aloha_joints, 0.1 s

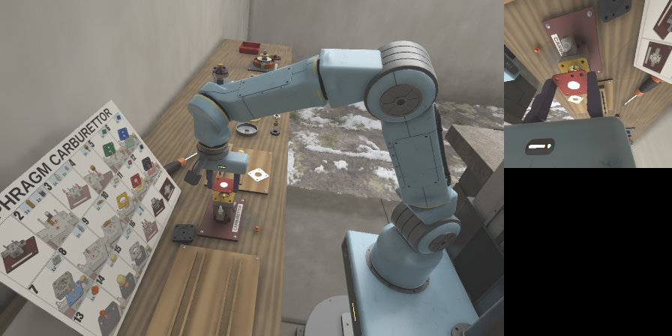R joints -22 28 -28 92 -7 75 58, 574 19 124, 0 0 -100, 100 1 0, 50. Torso joints 432. Camera 451 539 579, 5 -80 -60, -99 -13 8
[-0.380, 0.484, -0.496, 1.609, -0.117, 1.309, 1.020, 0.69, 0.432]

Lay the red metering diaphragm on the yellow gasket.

[-0.378, 0.492, -0.493, 1.628, -0.094, 1.276, 1.031, 0.65, 0.432]
